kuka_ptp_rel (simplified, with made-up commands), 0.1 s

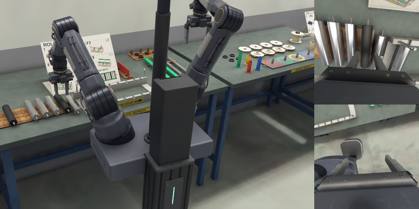R joints 14 -13 4 94 -19 95 -12, 294 -362 402, 0 0 -100, 0 -100 0, 110. L joints -3 47 -13 81 -13 52 10, 553 255 83, 0 0 -100, 12 -99 0, 43. Torso joints 581. Base. Camera -1126 573 981, 77 -40 -49, -43 -90 6

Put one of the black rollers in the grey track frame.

; hold
